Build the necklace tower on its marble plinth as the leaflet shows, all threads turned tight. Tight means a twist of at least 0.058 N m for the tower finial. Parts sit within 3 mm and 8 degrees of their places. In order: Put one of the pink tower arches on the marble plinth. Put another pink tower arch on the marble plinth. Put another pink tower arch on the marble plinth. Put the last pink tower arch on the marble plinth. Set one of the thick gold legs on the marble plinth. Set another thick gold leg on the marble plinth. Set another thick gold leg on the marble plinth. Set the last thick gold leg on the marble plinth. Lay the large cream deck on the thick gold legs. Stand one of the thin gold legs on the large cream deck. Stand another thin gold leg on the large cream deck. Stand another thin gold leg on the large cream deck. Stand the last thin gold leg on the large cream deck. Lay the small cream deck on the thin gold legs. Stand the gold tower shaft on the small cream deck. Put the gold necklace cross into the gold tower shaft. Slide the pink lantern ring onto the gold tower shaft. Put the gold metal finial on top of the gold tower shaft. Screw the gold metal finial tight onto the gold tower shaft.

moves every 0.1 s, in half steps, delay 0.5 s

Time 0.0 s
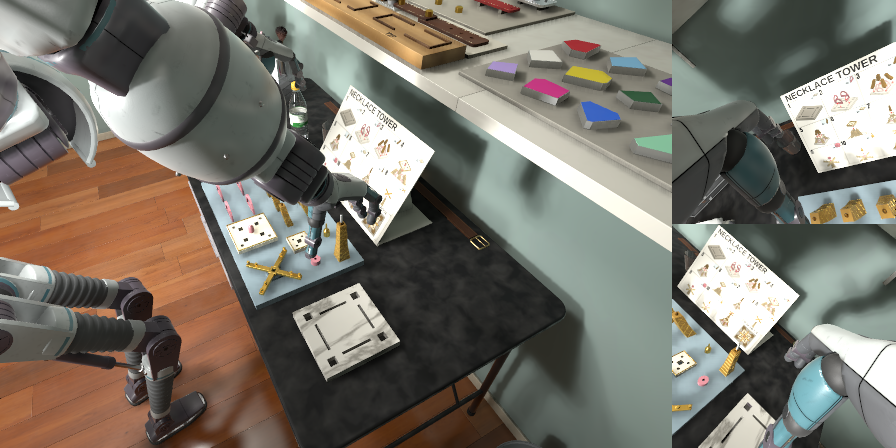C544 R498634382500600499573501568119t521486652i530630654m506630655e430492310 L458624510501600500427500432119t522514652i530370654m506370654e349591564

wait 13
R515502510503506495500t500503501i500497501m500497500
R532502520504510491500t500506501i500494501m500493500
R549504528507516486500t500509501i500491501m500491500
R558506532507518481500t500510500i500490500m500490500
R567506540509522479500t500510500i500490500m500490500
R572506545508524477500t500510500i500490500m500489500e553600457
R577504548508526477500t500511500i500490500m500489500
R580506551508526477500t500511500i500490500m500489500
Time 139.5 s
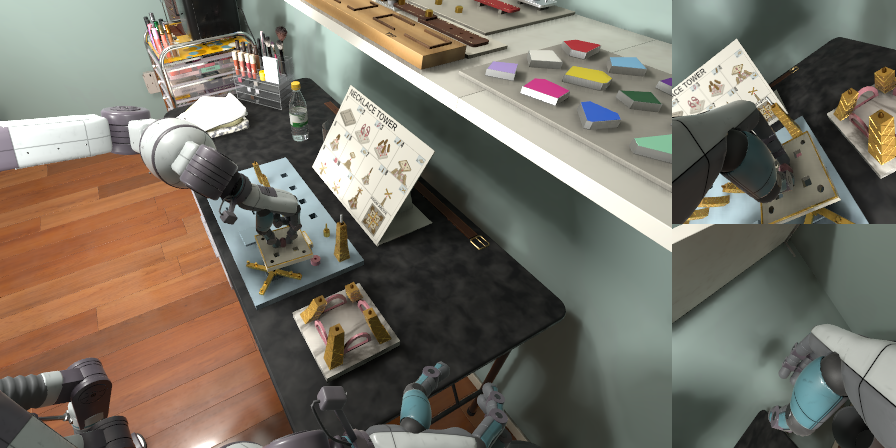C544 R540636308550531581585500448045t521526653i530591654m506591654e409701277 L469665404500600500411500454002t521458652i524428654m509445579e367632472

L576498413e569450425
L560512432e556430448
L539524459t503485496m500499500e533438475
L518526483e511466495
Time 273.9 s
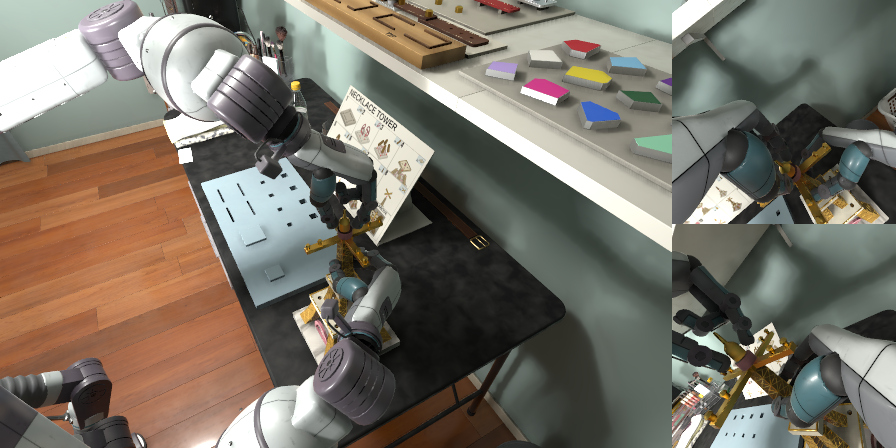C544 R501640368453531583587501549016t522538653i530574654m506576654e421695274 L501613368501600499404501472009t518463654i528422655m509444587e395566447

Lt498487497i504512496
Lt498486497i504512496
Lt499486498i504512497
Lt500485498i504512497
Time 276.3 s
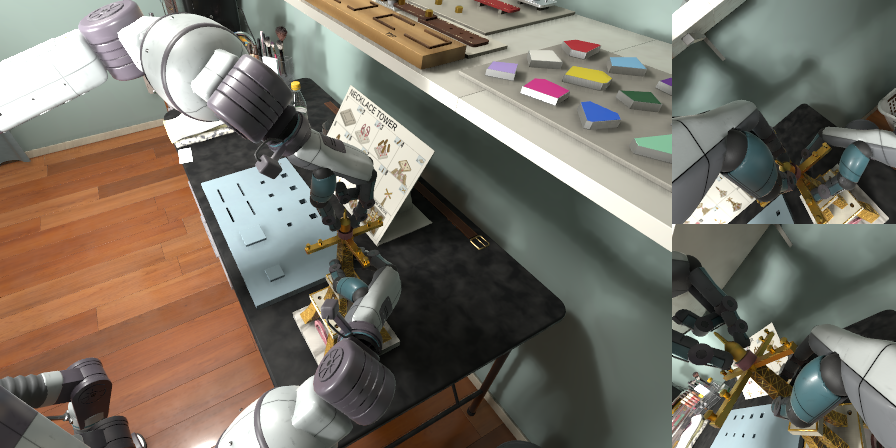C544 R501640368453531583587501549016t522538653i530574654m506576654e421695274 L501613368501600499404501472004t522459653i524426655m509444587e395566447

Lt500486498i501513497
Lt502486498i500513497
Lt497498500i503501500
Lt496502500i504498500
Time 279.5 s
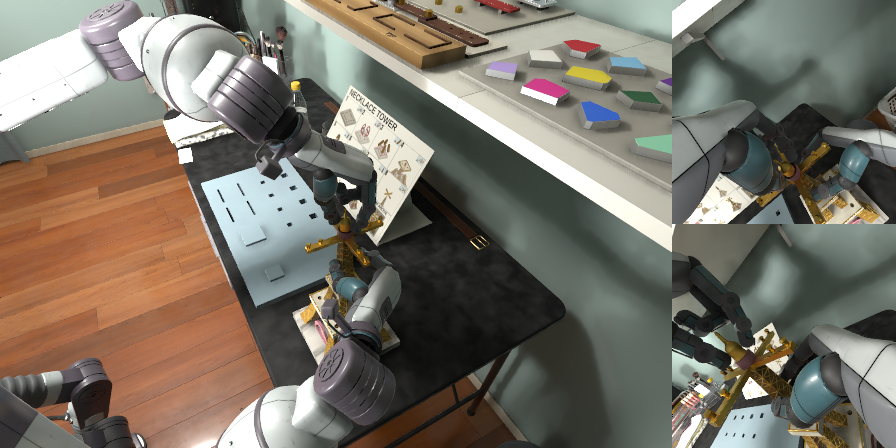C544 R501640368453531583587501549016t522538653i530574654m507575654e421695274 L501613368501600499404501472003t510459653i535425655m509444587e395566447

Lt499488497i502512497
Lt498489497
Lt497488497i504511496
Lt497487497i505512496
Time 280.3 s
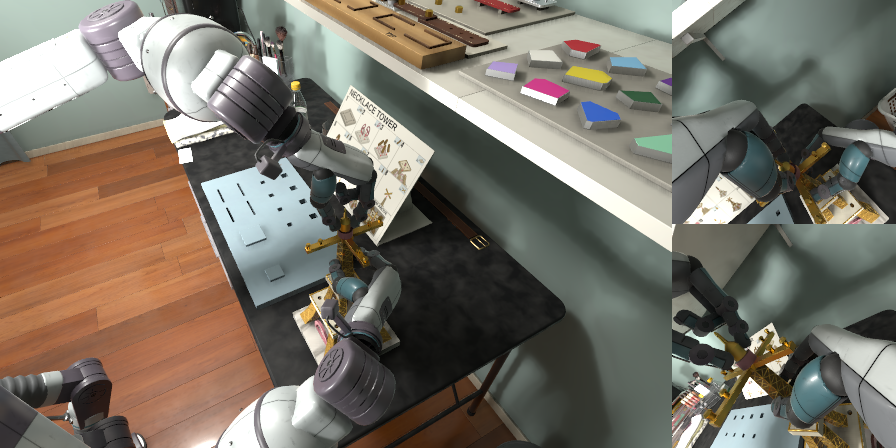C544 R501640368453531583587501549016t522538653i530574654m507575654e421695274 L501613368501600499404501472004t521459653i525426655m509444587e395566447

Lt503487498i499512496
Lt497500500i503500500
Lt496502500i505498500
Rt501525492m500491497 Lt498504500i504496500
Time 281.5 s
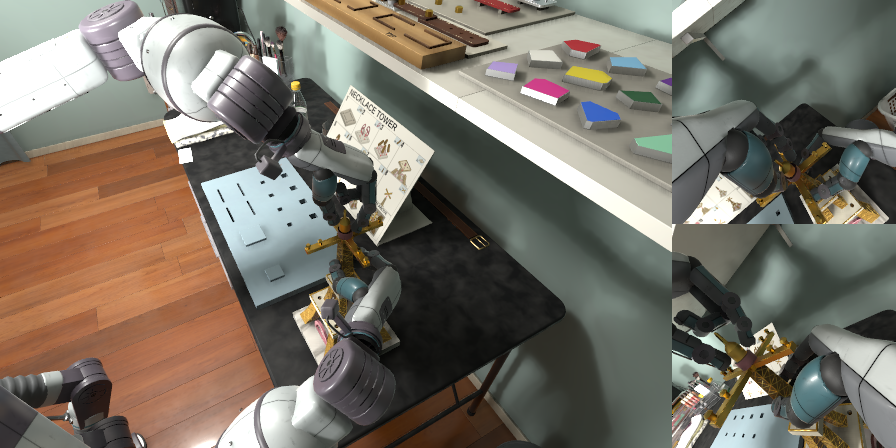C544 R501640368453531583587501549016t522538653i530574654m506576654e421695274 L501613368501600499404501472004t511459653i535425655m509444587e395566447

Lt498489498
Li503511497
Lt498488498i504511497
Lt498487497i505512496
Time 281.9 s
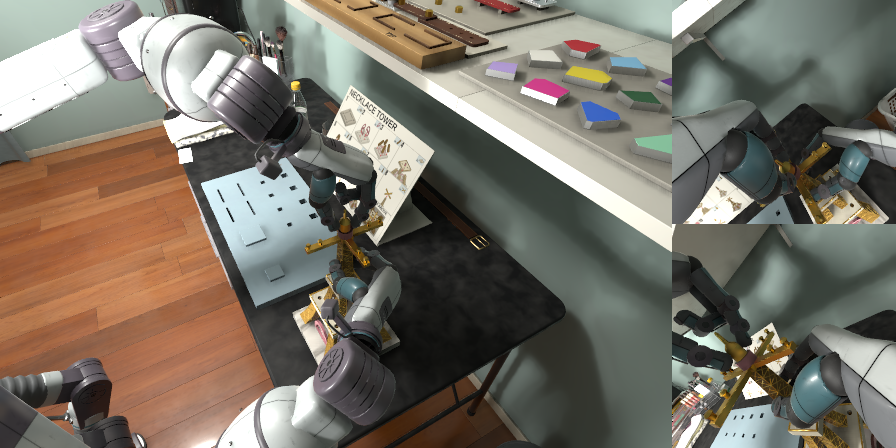C544 R501640368453531583587501549016t522538653i530574654m506576654e421695274 L501613368501600499404501472005t522460653i524425654m509444587e395566447

Lt498486497i504513496
Lt499486497i503513496
Lt500486498i502514497
Lt501486498
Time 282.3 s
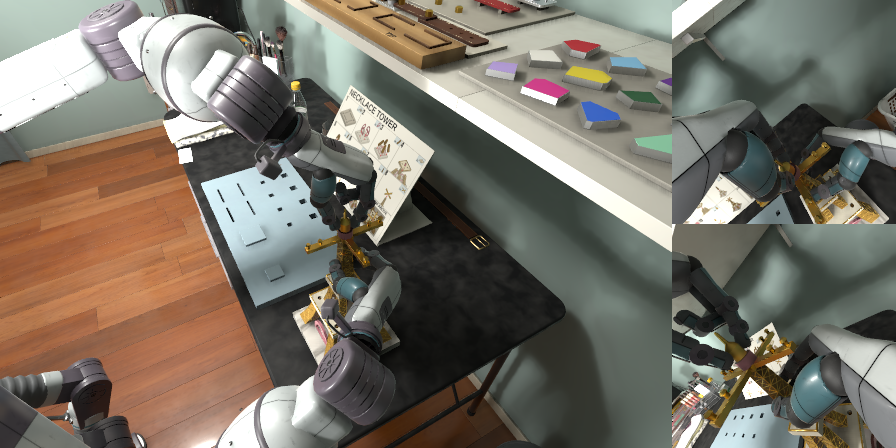C544 R501640368453531583587501549016t522538653i530574654m506575654e421695274 L501613368501600499404501472003t520459653i526426655m509444587e395566447

Lt497498500i502502500
Lt496501500i503498500
Lt497503500i504497500
Lt500504500i500495500
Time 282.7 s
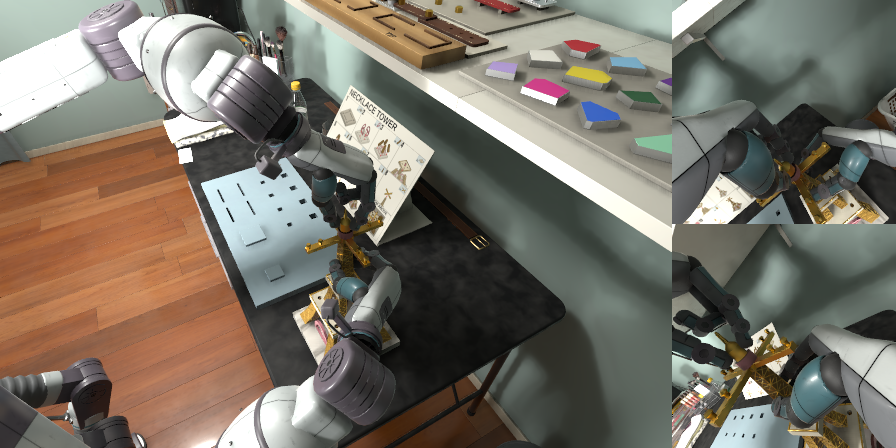C544 R501640368453531583587501549016t522538653i530574654m506576654e421695274 L501613368501600499404501472000t514456653i532428655m509444587e395566447

Lt506507500i494493500
Lt512508500i488493500
Lt514506500i488495500
Lt509501499i492500499
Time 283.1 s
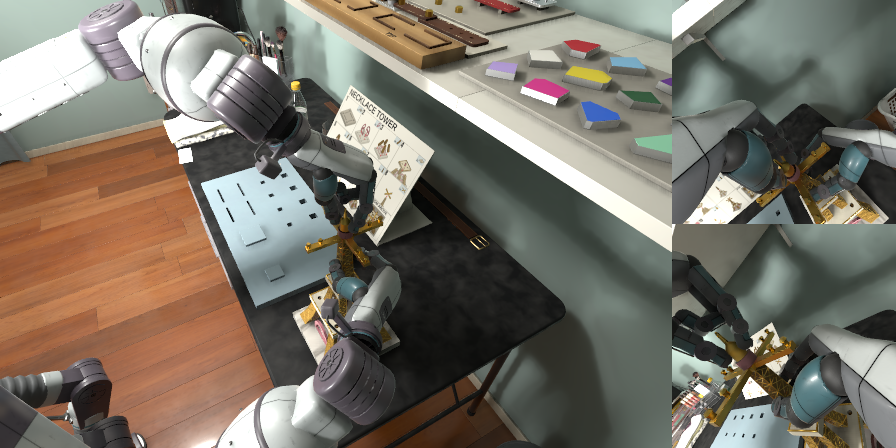C544 R501640368453531583587501549016t522538653i530574654m506575654e421695274 L501613368501600499404501472000t508454653i537431655m509444587e395566447

Lt505493498i497507498
Lt502488498i500512498
Lt499487498i501513498
Li502512497
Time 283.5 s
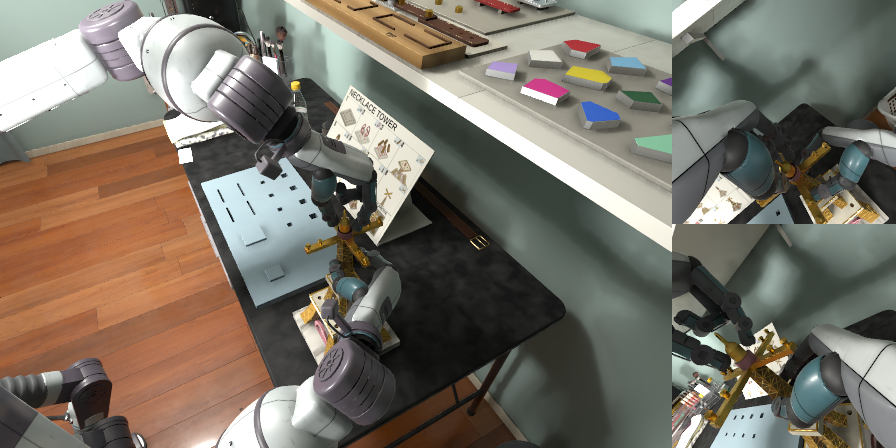C544 R501640368453531583587501549016t522538653i530574654m506576654e421695274 L501613368501600499404501472008t516462653i530422655m509444587e395566447

Lt498488497i503511496
Lt499488497i504511496
Lt499487497i505512496
Lt499486498
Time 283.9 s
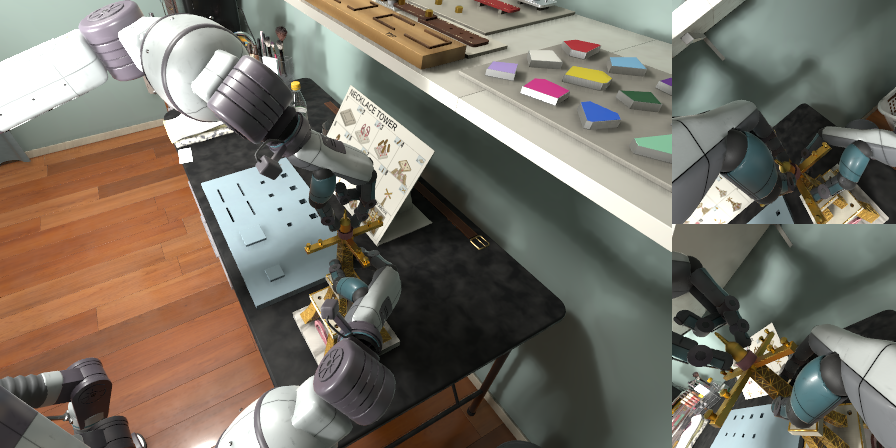C544 R501640368453531583587501549016t522538653i530574654m506576654e421695274 L501613368501600499404501472004t522459653i524425655m509444587e395566447

Lt499486498i504513497
Lt500486498i502513497
Lt501486498i501513497
Lt497498500i502502500
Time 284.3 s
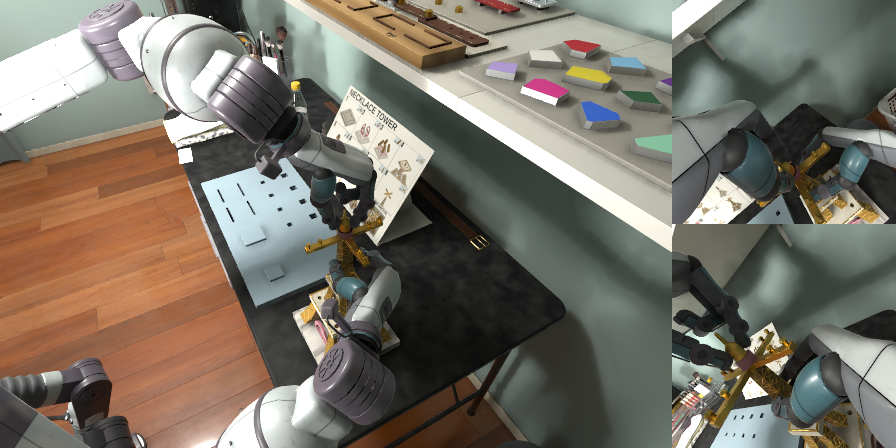C544 R501640368453531583587501549016t522538653i530574654m506576654e421695274 L501613368501600499404501472003t518459653i527427654m509444587e395566447

Lt497500500i504500500
Lt496502500i505498500
Lt498503499i502497499
Lt503506500i496494500
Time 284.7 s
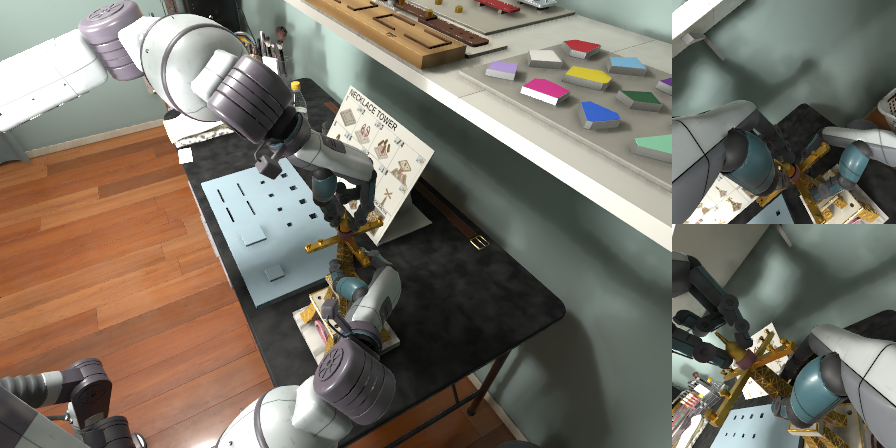C544 R501640368453531583587501549016t522538653i530574654m506576654e421695274 L501613368501600499404501472000t512455653i534429655m509444587e395566447

Lt510508500i490492500
Lt514507500i487493500
Lt511503500i490498500
Lt506496499i495505499
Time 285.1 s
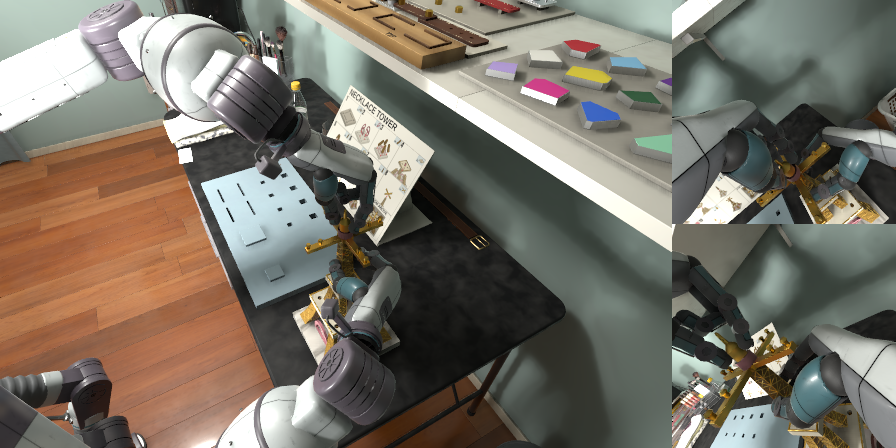C544 R501640368453531583587501549016t522538653i530574654m506576654e421695274 L501613368501600499404501472000t508455654i538430655m509444587e395566447

Lt503489498i499511498
Lt502487497i501513497
Lt499488497i502512497
hold
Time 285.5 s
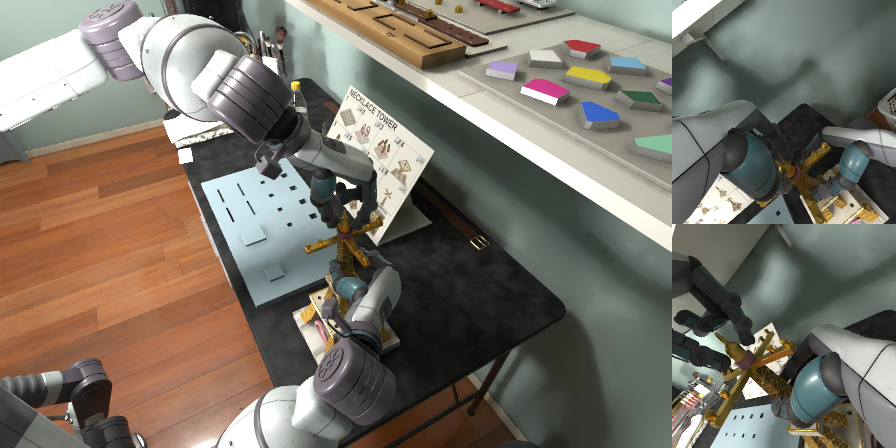C544 R501640368453531583587501549016t522538653i530574654m506576654e421695274 L501613368501600499404501472008t516462653i529422655m509444587e395566447

Lt498488497i503511497
Lt498488497i504512496
Lt498487497i505512496
Lt498486497i504513496
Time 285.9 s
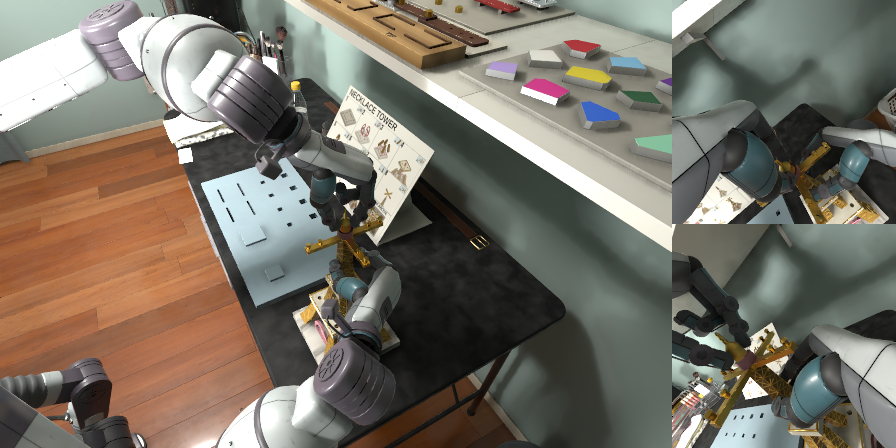C544 R501640368453531583587501549016t522538653i530574654m506576654e421695274 L501613368501600499404501472004t522459653i524426655m509444587e395566447

Lt498486498i503513497
Rt502525492m500490496 Lt500486498
Li500513496
Lt498499500i503501500
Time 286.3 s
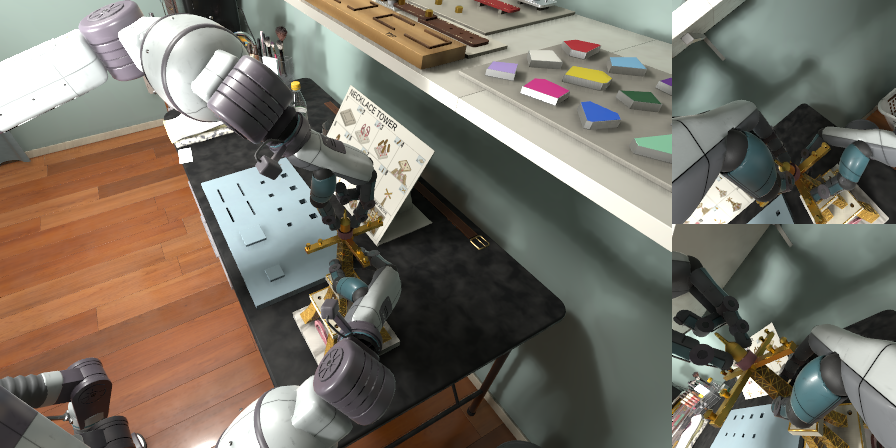C544 R501640368453531583587501549016t522538653i530574654m506576654e421695274 L501613368501600499404501472003t519459653i526426655m509444587e395566447

Lt496502500i504498500
Lt497503500i504497500
Lt501504500i499495500
Lt507506500i493494500
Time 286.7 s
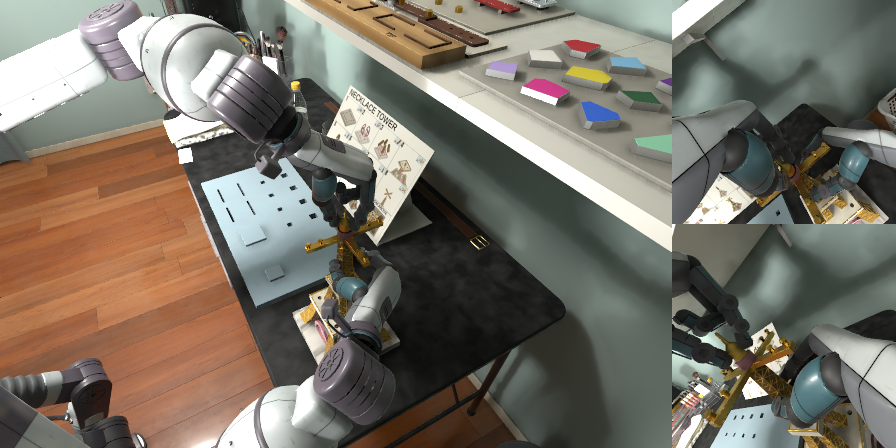C544 R501640368453531583587501549016t522538653i530574654m506575654e421695274 L501613368501600499404501472000t512456653i533429655m509444587e395566447

Lt512506500i489494500
Lt511505500i489496500
Lt507499499i494502499
Lt504491498i498509498
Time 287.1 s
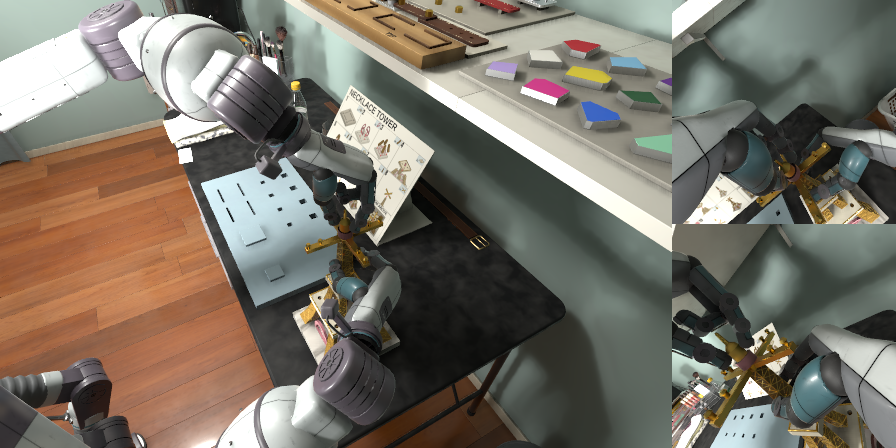C544 R501640368453531583587501549016t522538653i530574654m506575654e421695274 L501613368501600499404501472000t508457653i537428655m509444587e395566447

Lt502487497i501514497
Lt499488497i502513497
Lt499489498
hold
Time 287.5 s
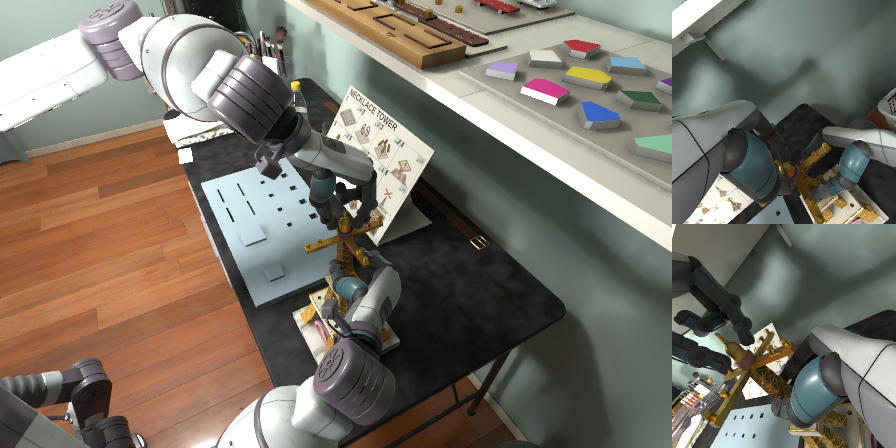C544 R501640368453531583587501549016t522538653i530574654m506575654e421695274 L501613368501600499404501472010t521463653i525421655m509444587e395566447

L500502500
Lt499488497i502511497
hold
Lt499488497i503512496
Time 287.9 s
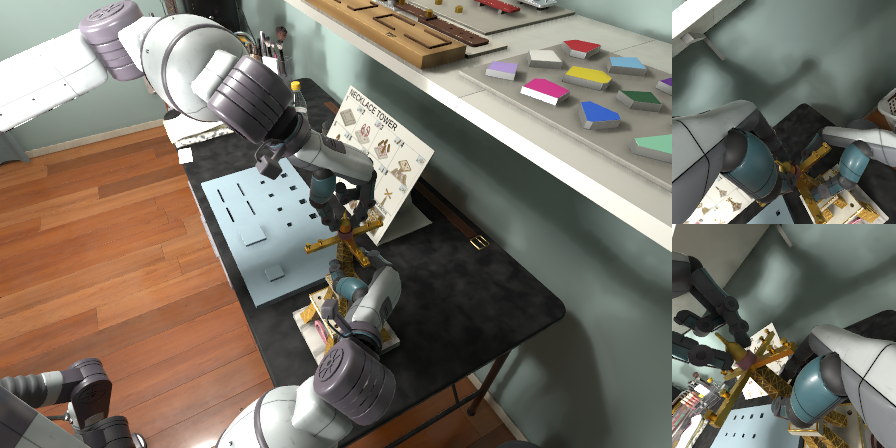C544 R501640368453531583587501549016t522538653i530574654m506575654e421695274 L501613368501600499404501472004t522460653i524426655m509444587e395566447

hold
Lt500488497
Lt503489497i500509497
Lt502495499i500504499
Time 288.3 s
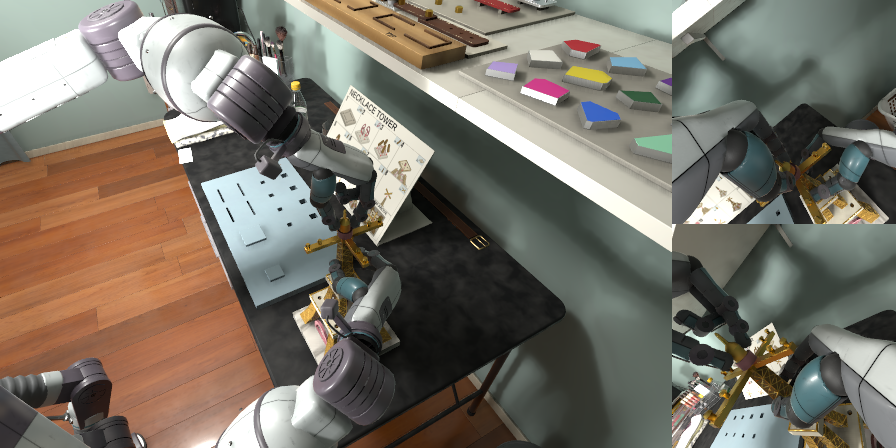C544 R501640368453531583587501549016t522538653i530574654m506575654e421695274 L501613368501600499404501472004t521460653i525426655m509444587e395566447

Lt500502500i501497500
Lt499504500i502495500
Lt500504500i500496500
Lt502503500i498497500
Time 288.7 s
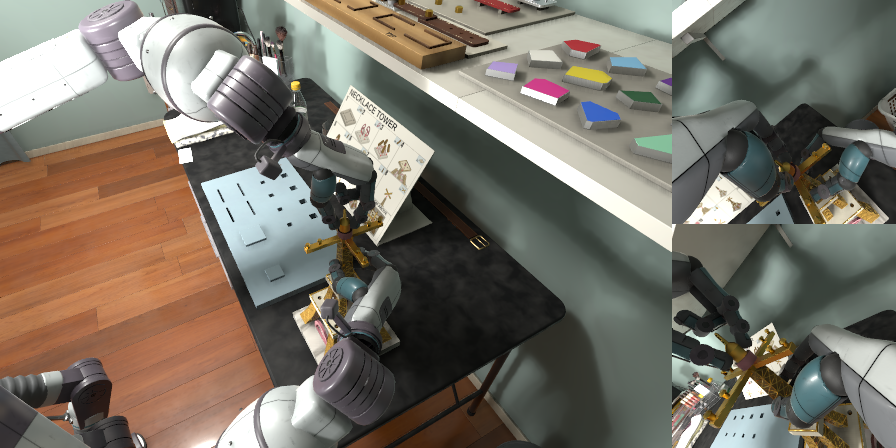C544 R501640368453531583587501549016t522538653i530574654m506575654e421695274 L501613368501600499404501472003t518459653i527427655m509444587e395566447

Lt504502500i496499500
Lt505501500
Lt499500500i501500500
Lt499500500i499499500m500501505
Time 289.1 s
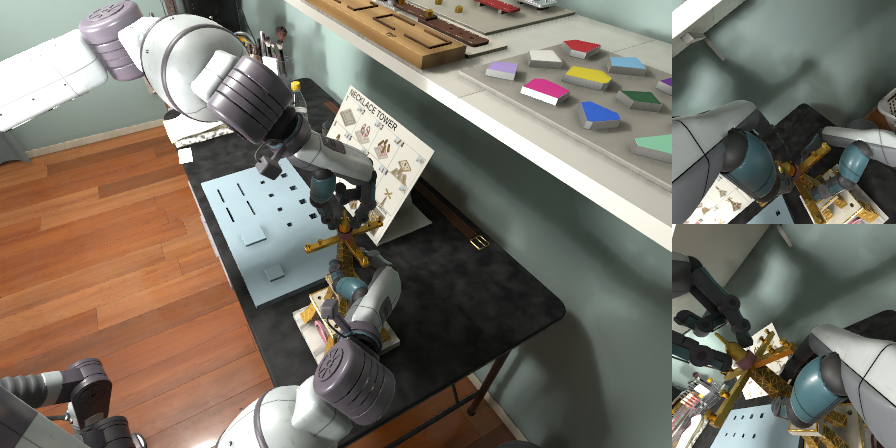C544 R501640368453531583587501549016t522538653i530574654m506575654e421695274 L501613368501600499404501472006t518461653i528424655m509444587e395566447

Lt499500500i498499500m499501506
Lt501501500i497498500
L500496500i499499500
L500492500
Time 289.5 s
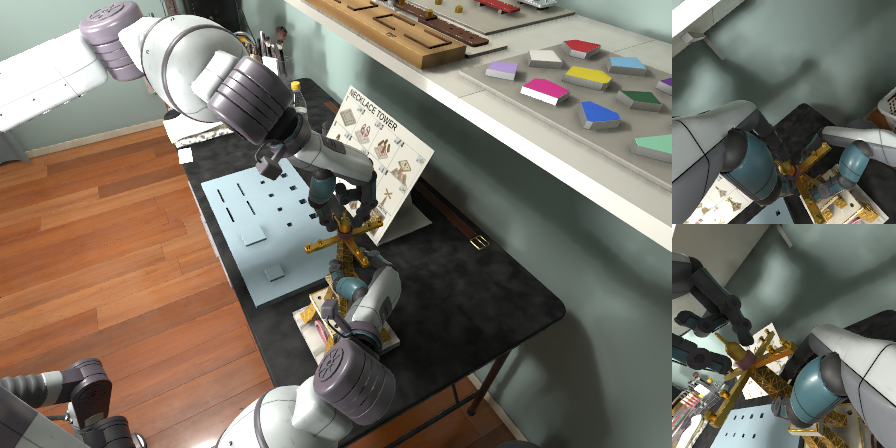C544 R501640368453531583587501549016t522538653i530574654m506575654e421695274 L501613368501600499404501472011t521464653i525421655m509444587e395566447

L500492500
hold
hold
hold
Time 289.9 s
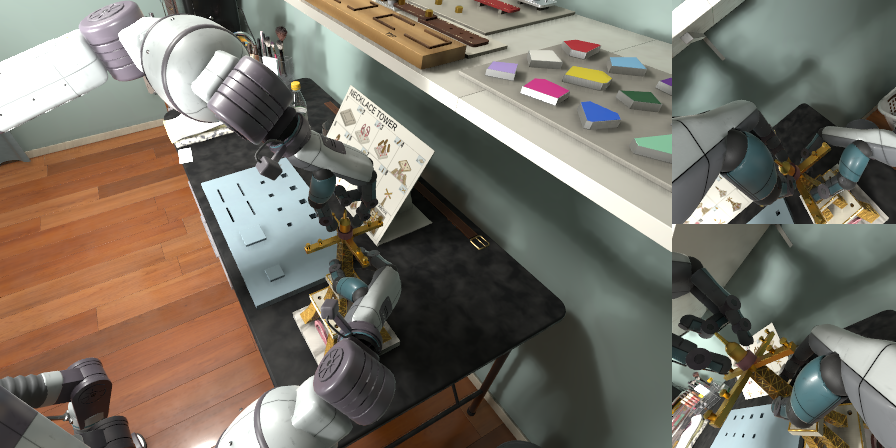C544 R501640368453531583587501549016t522538653i530574654m506575654e421695274 L501613368501600499404501472011t521464653i523420655m508446593e395566447

Lt500503501i500495502m500500503
Lt500516503i501481503m499498519
Lt500532502i504468502m499476546
Lt501538499i508465499m499447555
Lt501533495i507471495m501436538
Lt501519496i506483496m502449513
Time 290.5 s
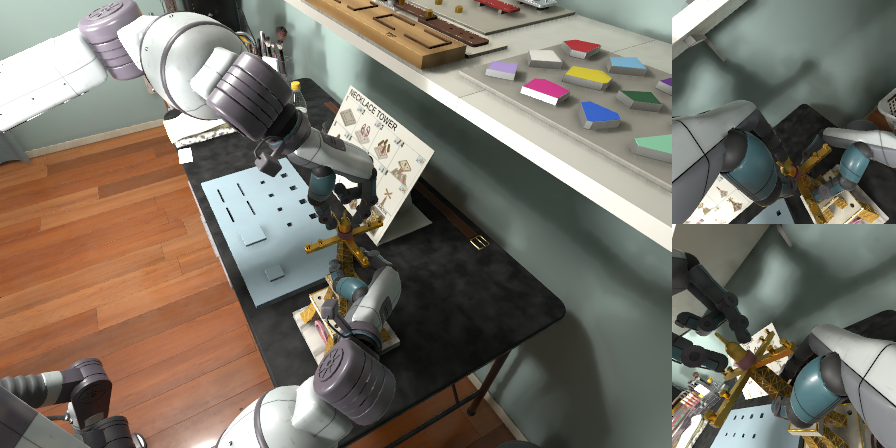C544 R501640368453531583587501549016t522538653i530574654m506575654e421695274 L501612368501600499404501472012t521465653i523419655m508446593e395566447

Lm502473501
Lm501489499
hold
hold
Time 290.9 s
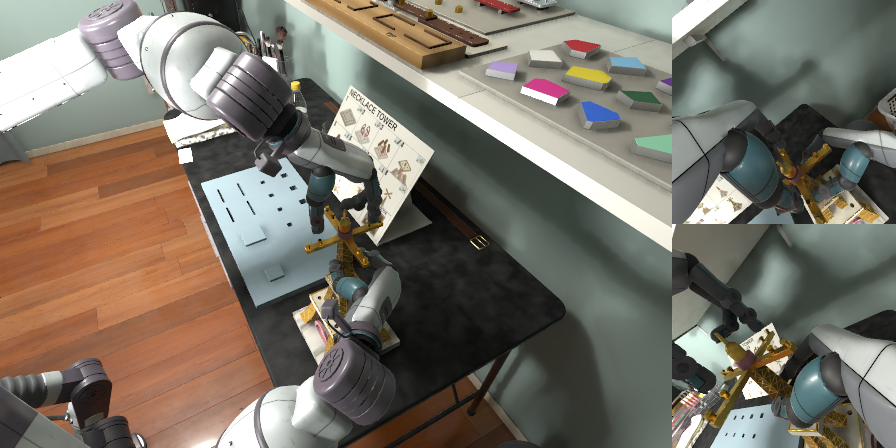C544 R501640368453531583587501549016t522538653i530574654m506575654e421695274 L501612368501600499404501472085t521501655i529382657m507409650e395566447

L499502498502484499500t499495501i500504501m500500499
L499504496502468501500t499491501i500507501m500504499
L498504494501450502500t500489501i500509501m500508500
L501502496501438502500t500489500i500510500m500510500e529478438
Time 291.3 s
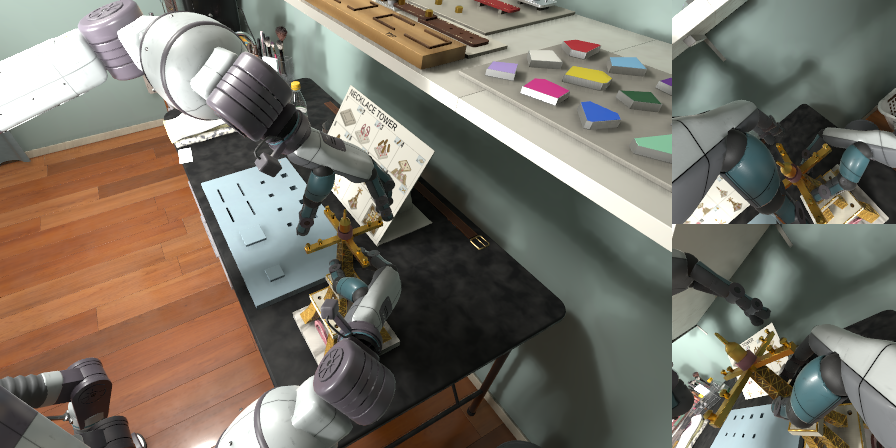C544 R501640368453531583587501549016t522538653i530574654m506575654e421695274 L501612368501600499404501472119t522514652i533370653m509371655e395566447

L501500498502430499500t500495500i501510500m500510501
L501498498502430499500t500495500i501504500m500510500
L499500498502430499500t500496500i500504500m500505500e527472422
L499500498502432499500m500504500e522462420
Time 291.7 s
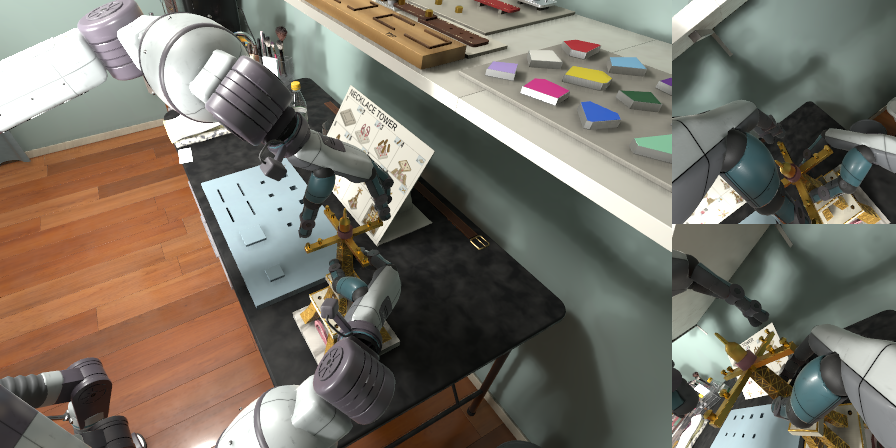C544 R501640368453531583587501549016t522538653i530574654m506575654e421695274 L500612368501600500409501458112t521507653i533376655m509373654e397564442

L501498498502442499500t500494500m500501500
L501500498501456502500t500498500m500501500
L500500500501474502500t500496500i500503500m500504500
Lt500494500i500507500m500507500
